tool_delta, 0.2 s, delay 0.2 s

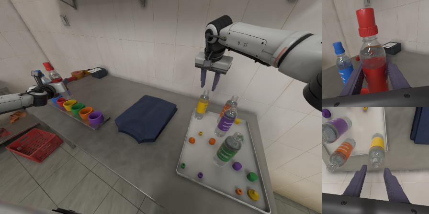R 242 272 488, 24 93 29, -76 0 65, 44. L -614 302 605, -37 16 92, 93 1 37, 50. Base. Head 14 40. Camera 502, 0 64 77, 100 0 0

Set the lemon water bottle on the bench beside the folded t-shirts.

R500500500500500500500 L494437556518500496496 E501500
